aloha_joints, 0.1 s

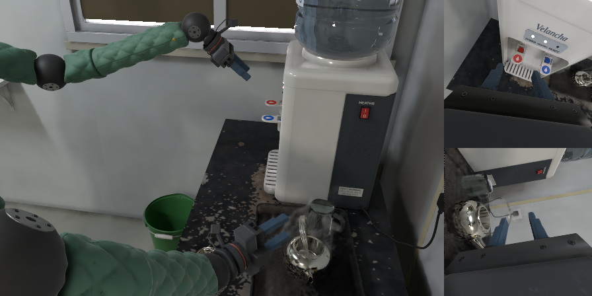R joints 77 68 -123 92 -64 -56 -119, 830 -596 177, 100 2 8, -8 8 99, 44. L joints 60 4 -43 66 -143 64 5, 1072 -128 353, 60 -42 -68, -57 -82 0, 60. Torso joints 796. Camera 325 -1083 825, 48 70 -53, 82 -57 0
[1.051, 0.061, -0.749, 1.154, -2.499, 1.109, 0.086, 0.54, 1.341, 1.192, -2.145, 1.609, -1.125, -0.978, -2.076, 0.40, 0.796]

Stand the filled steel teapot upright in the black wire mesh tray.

[1.053, 0.060, -0.749, 1.152, -2.499, 1.110, 0.086, 0.54, 1.409, 1.271, -2.148, 1.705, -1.049, -0.827, -2.056, 0.46, 0.795]
